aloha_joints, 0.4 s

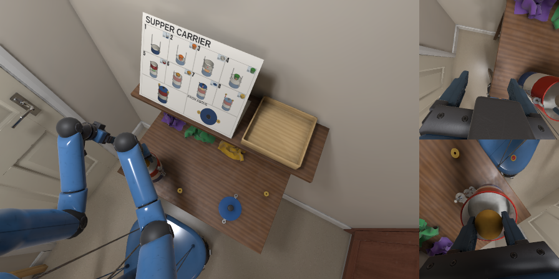R joints -51 26 79 0 -105 -9, 398 180 171, 0 0 -100, -87 50 0, 48. L joints 31 -3 120 10 -100 -28, 424 378 193, 33 0 -95, 0 -100 0, 80. Torso joints 796. Base. Camera 293 -184 1037, 36 17 -92, 47 -88 2
[0.540, -0.060, 2.094, 0.170, -1.743, -0.488, 0.85, -0.893, 0.453, 1.374, 0.001, -1.830, -0.153, 0.51, 0.796, 0.000, 0.000, 0.000]

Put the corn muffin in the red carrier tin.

[0.540, -0.060, 2.095, 0.170, -1.743, -0.488, 0.85, -0.892, 0.441, 1.296, 0.003, -1.739, -0.154, 0.50, 0.796, 0.000, 0.000, 0.000]
